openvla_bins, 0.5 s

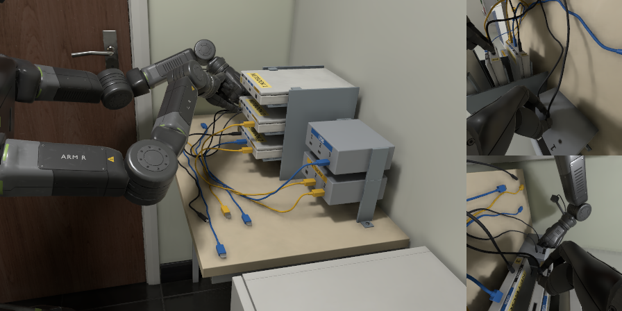R 3 -135 1178, 73 47 49, -20 -54 82, 0, tips 16 36 123, 16 55 125, 6 45 63, -10 43 56, -22 42 51. L 57 -169 1387, 69 39 61, -25 -66 71, 0, tips 17 -36 124, 17 -56 126, 6 -45 63, -10 -43 56, -22 -42 51. Base. Camera 576, 4 -89 -46

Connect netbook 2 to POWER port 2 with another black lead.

131 128 127 128 128 128 0 128 129 128 129 127 127 128 128 128 128 128 128 128 128 128 124 129 127 128 128 128 5 128 145 134 125 111 135 128 128 128 128 128 128 128 128 128 128 128 128
